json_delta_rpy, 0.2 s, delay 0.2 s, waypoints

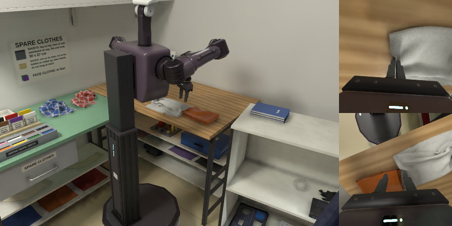R 396 63 937, -2 10 -99, 6 99 10, 42. L 399 358 832, 2 -9 -100, 20 -98 9, 3. Base. Camera -772 -1220 1661, 57 70 -43, 78 -63 2

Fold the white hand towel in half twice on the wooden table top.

{"right": {"position": {"x": -1.3, "y": -0.3, "z": -0.3}, "rotation": {"roll": 0.0, "pitch": -0.3, "yaw": 0.1}}, "left": {"position": {"x": 14.1, "y": 1.5, "z": 20.0}, "rotation": {"roll": -1.6, "pitch": -0.1, "yaw": 0.0}, "grip": 0.05}}
